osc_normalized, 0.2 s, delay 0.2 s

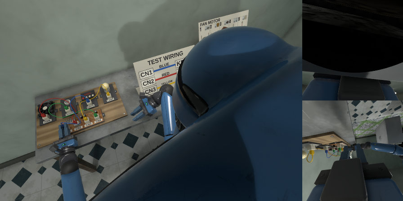R 375 -260 82, 35 74 -57, -91 42 0, 25. L 621 26 69, 90 -43 6, 43 90 0, 15. Base. Head -49 58. Camera 75 -52 798, 35 -40 -84, -75 -66 0

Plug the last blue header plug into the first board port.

[0.000, 0.000, 0.000, 0.000, 0.000, 0.000, 0.47, -0.004, -0.004, 0.008, 0.013, 0.028, 0.001, 1.00, 0.000, 0.000, 0.000, 0.000, 0.000]
